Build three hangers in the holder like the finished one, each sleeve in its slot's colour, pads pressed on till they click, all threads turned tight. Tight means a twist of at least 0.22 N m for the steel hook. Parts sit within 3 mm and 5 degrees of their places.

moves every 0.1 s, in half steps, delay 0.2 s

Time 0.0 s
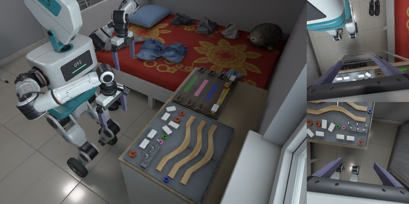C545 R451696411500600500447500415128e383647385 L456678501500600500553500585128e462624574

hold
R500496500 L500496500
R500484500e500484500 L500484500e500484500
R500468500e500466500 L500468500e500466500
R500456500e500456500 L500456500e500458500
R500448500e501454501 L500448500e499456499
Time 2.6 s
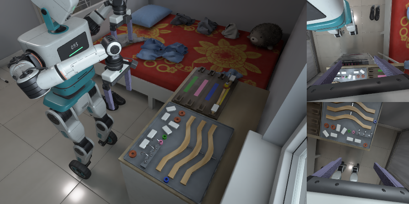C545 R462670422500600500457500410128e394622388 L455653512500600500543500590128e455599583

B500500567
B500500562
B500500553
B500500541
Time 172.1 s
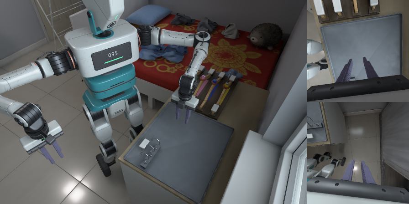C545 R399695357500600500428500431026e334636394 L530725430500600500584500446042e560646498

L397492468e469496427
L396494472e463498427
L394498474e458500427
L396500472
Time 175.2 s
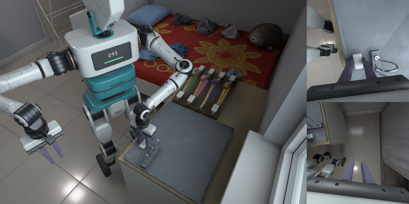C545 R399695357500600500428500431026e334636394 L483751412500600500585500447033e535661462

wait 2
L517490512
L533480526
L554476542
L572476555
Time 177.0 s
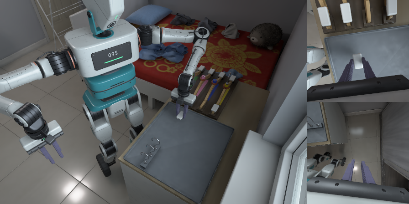C545 R399695357500600500428500431026e334636394 L538738455500600500585500447033e562648520

L584492564
L584494564
L584498564
L579500560
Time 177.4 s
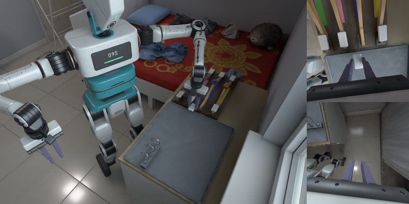C545 R399695357500600500428500431026e334636394 L559736472500600500585500447033e558647543

L561506547
L540510531
L520508515
L506502506
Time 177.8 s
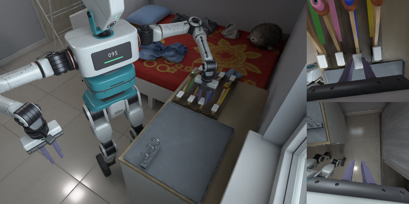C545 R399695357500600500428500431026e334636394 L573738482500600500585500447033e555646551

hold
hold
L500510497
L499520499
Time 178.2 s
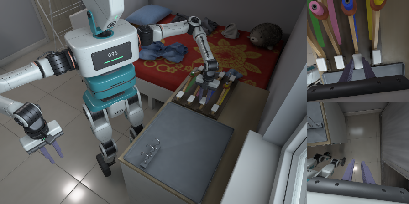C545 R399695357500600500428500431026e334636394 L573738483500600500585500447033e555646552

L499522499
L500518500
L500514500
L500512500
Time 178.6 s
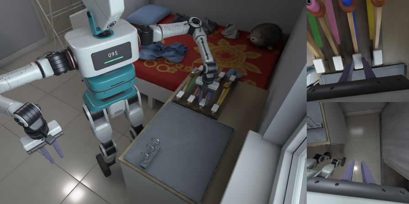C545 R399695357500600500428500431026e334636394 L573742483500600500585500447033e556647550

hold
L500506500
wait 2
L500512500
L500518500
L500524500
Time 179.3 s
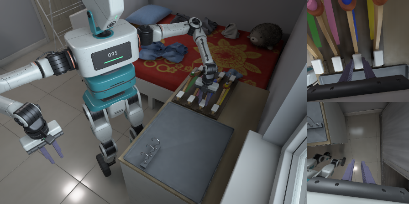C545 R399695357500600500428500431026e334636394 L573743483500600500585500447033e556647550

L500528500
L500532500e506500492
L500534500e504498490
hold
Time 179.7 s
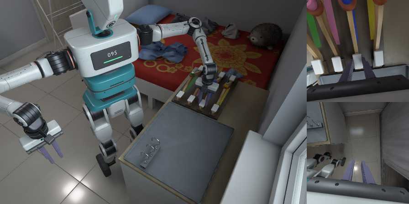C545 R399695357500600500428500431026e334636394 L573743483500600500585500447033e556647549

hold
L500526500
L500516500
L499510499
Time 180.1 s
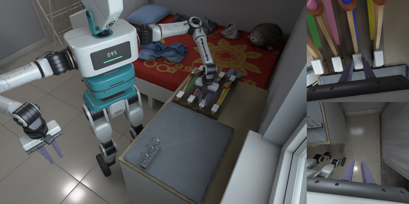C545 R399695357500600500428500431026e334636394 L573743483500600500585500447033e556646549

L499504499
hold
hold
hold
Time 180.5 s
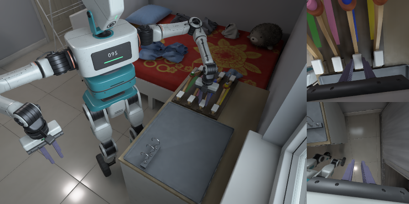C545 R399695357500600500428500431026e334636394 L573743483500600500585500447033e556647550

L499502499500502500510
L499500499500502500509
hold
L500500500500500500500
L500500500
hold
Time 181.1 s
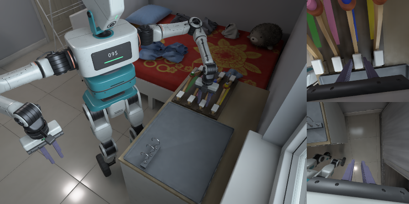C545 R399695357500600500428500431026e334636394 L573743483500600500585500447042e556646550

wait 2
L497478497500498500500
L492456491500496500500
L478446477500486500500
L461448460500476500500
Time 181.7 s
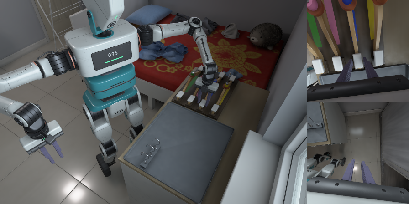C545 R399695357500600500428500431026e334636394 L573740482500600500585500448042e556646551

L449460447500468500500
L443472441500464500500
L442480439501464501500
L440486441500464503478e518492438
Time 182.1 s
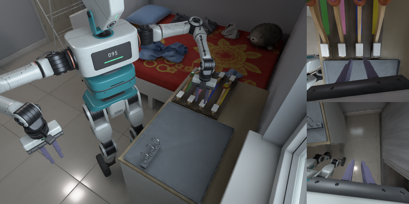C545 R399695357500600500428500431026e334636394 L565730474500600500593500462042e557645547

L439488439499462501500e515490438
L440488438500462500500e510492432
L442492439500464500500e509496425
L442492439500464500500e506496428
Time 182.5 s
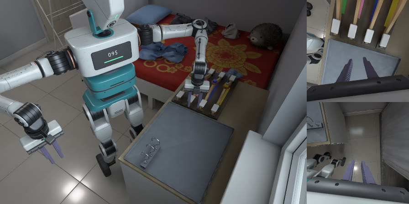C545 R399695357500600500428500431026e334636394 L550726459500600500600500493042e562643529

L440492441499462501500e501496429
L440494441499462501500e496496424
L442496439499464501500
L442496439499464501500
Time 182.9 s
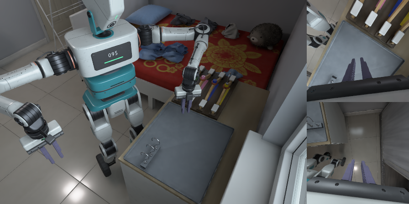C545 R399695357500600500428500431026e334636394 L537725446500600500598500522020e562642512

L442496439499462501500
L440496438499462501500
L439496439500464500500
L440498441500464500500e468496423
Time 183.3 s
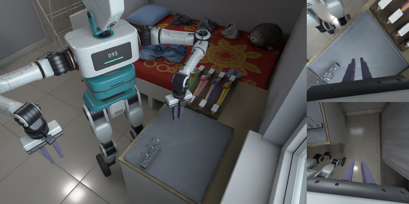C545 R399695357500600500428500431026e334636394 L526724433500600500589500545020e560643499

L443498441499464501500
L442498439499464501500
L440500441500462500500
L443500441499464499500
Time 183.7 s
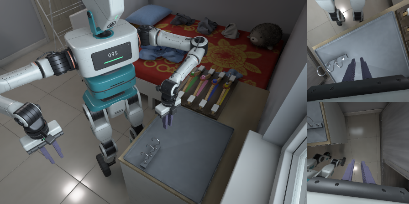C545 R399695357500600500428500431026e334636394 L511723418500600500571500571020e550643478

L453498451497472500500
L467498465499480501500
L483500483499488501500e486498483
Le497496497
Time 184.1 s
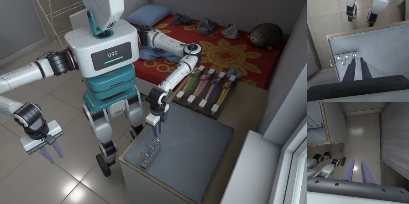C545 R399695357500600500428500431026e334636394 L500723406500600501551499586020e542644466

hold
hold
L501518499
L501534499
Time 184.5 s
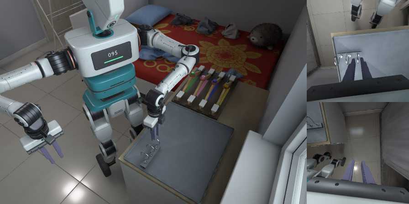C545 R399695357500600500428500431026e334636394 L498723405500600500548500588020e541644466

L501544499
L501546499
L500548500
L500548500e496520498
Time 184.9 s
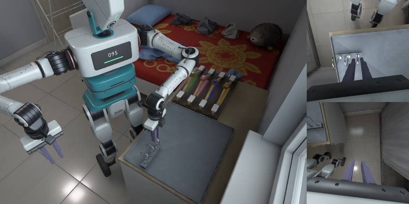C545 R399695357500600500428500431026e334636394 L499729405500600500548500587020e541647465

L500544500e496518498
L500534500e496518498
L500520500e496506496
L500508500e499502499
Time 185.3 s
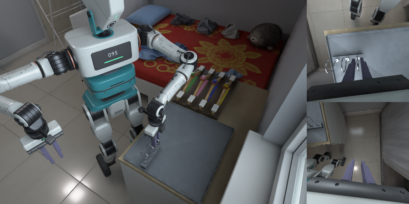C545 R399695357500600500428500431026e334636394 L499741405500600500549500587020e539653465

hold
hold
hold
L500500500500500500480
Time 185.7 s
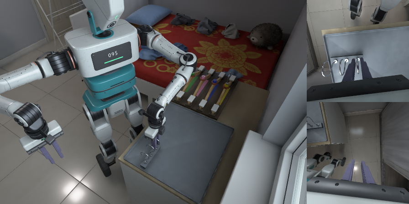C545 R399695357500600500428500431026e334636394 L499742405500600500549500587020e539654464

hold
hold
hold
hold
hold
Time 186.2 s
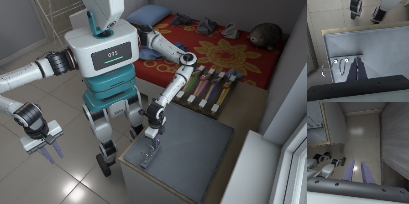C545 R399695357500600500428500431026e334636394 L499742405500600500549500587004e539654464

hold
hold
L500486500
L501472501
L507470513500504500500
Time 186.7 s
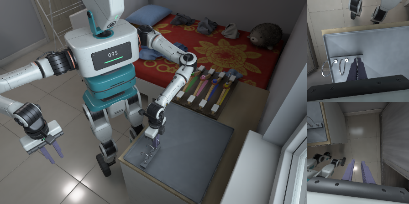C545 R399695357500600500428500431026e334636394 L499741405500600500549500587003e539653465

L518476527500510500500
L537478547500516500500
L557476565500522500500
L568476571503524500500e555478578
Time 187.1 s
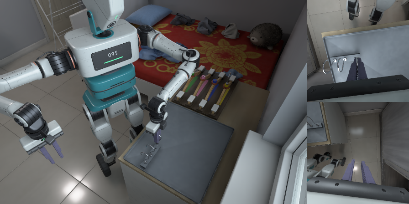C545 R399695357500600500428500431026e334636394 L503735411500600499555501584003e545650471

L575480569503526500500e548474579
L582482565501526499500
L584482564501524499500
L582484565503524500500
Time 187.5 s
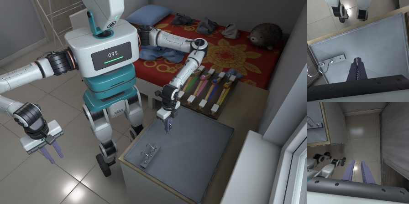C545 R399695357500600500428500431026e334636394 L517731424500600499568501573003e554646484

L581484564503526500500
L579484568501526499500e516488592
L575484572500526500500e511488598
L569484578500526500500e504494599
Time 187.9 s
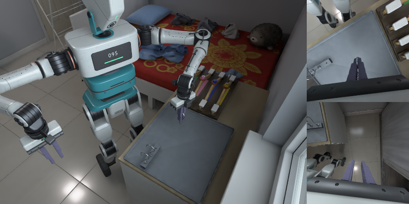C545 R399695357500600500428500431026e334636394 L538727441500600500583500556003e562643511

L563484581501528499500e497500595
L555484586501528499500e488498595
L549484592501528499500
L538484597501528499500
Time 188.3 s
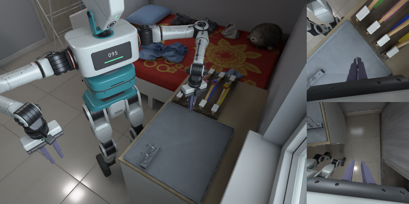C545 R399695357500600500428500431026e334636394 L552723459500600499593501538003e561642533

L528484601501528499500
L518486602501528499500
L511486603503526500500
L505486603503526500500
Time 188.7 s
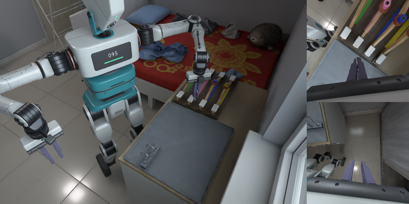C545 R399695357500600500428500431026e334636394 L558720479500600499598500520003e555644551

L502486603501526501500
L499488603501524501500
L496488606501524499500e411520577
L499486606501526499500e408522566
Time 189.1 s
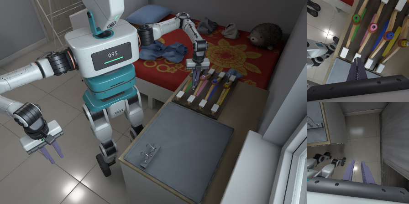C545 R399695357500600500428500431026e334636394 L558717505500600499600500498003e536648577

L504486602501526501500e414518552
L507490591501524501500
L511492578501520499500
L513492560501516499500
